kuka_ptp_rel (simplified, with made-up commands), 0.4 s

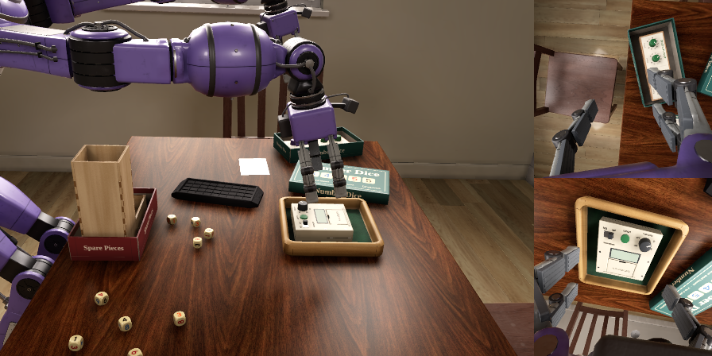R joints 112 62 -71 46 88 -77 -168, 825 -365 112, 23 -1 -97, 5 100 0, 122. L joints 128 52 -81 58 87 -83 -131, 823 158 215, 27 7 -96, 24 -97 0, 80. Torso joints 307. Camera 626 -1226 532, 9 90 -43, 100 -9 4

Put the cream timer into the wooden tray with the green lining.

R: PTP_REL {A1 0.32, A2 0.06, A3 0.11, A4 0.10, A5 -0.10, A6 -0.41, A7 0.10}
